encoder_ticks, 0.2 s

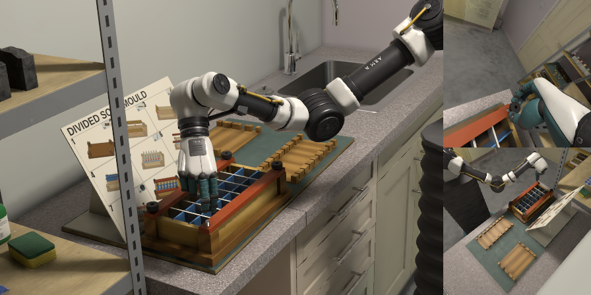R joints 44 28 74 55 -98 -50, 567 -358 144, 0 0 -100, 61 79 0, 18, tips 15 28 124, 23 60 125, 6 62 125, -10 42 56, -22 42 51. Torso joints 451. Base. Camera 1407 628 815, -62 -68 -39, -73 69 -6
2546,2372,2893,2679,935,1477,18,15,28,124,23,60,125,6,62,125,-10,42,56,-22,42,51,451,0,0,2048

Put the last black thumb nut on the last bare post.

2596,2357,2808,2680,894,1355,3,17,42,120,22,51,122,6,58,123,-10,43,56,-21,41,52,451,0,0,2048
